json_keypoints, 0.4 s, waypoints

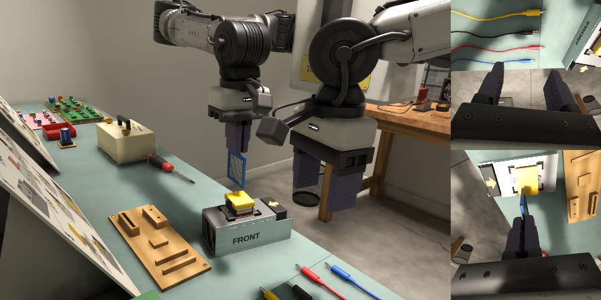R 469 82 183, 1 0 -100, 99 -16 1, 3. L 486 283 181, -1 0 -100, -23 -97 0, 60. Camera 826 508 368, -58 -74 -34, -80 60 3
{"right": {"points": [467.8, 81.8, 302.8, 457.2, 84.0, 182.7, 480.1, 80.2, 182.8]}, "left": {"points": [486.6, 283.1, 301.2, 476.8, 244.5, 181.2, 495.2, 322.0, 181.2]}}

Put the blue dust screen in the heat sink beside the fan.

{"right": {"points": [400.0, 129.0, 295.1, 388.0, 131.7, 175.1, 412.2, 126.2, 175.1]}, "left": {"points": [486.7, 283.4, 301.1, 476.8, 244.6, 181.2, 495.1, 322.1, 181.0]}}
